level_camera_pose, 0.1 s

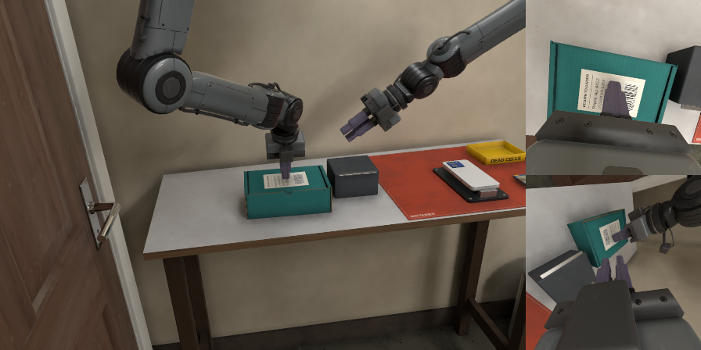R 190 376 1009, -82 57 -3, -57 -82 -2, 13. L 26 476 1012, -2 94 34, 100 0 4, 0. Base. Camera 565, -3 43 90, 100 7 0
R547594502418557497443418498013 L507619503498594534600500504000 B500500500

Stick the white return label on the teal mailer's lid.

R548594502 L511617503498594534600500504000
